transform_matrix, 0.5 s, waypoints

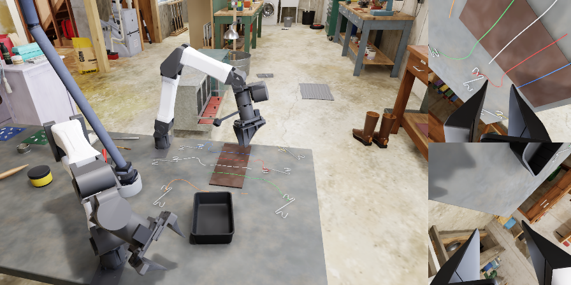R 240 -359 917, 76 -2 -65, 45 74 51, 75. L 412 177 887, 24 -24 -94, -40 85 -32, 40. Camera 381 -802 1459, -7 86 -50, 100 6 -3
right matrix: -0.467 0.446 0.764 0.240 0.674 0.739 -0.018 -0.359 -0.572 0.506 -0.645 0.917; gripper: 0.075
left matrix: -0.882 -0.405 0.240 0.412 -0.459 0.855 -0.243 0.177 -0.107 -0.325 -0.940 0.887; gripper: 0.040

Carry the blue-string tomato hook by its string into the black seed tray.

left matrix: -0.889 0.015 0.457 0.450 -0.051 0.990 -0.131 0.209 -0.454 -0.139 -0.880 0.847
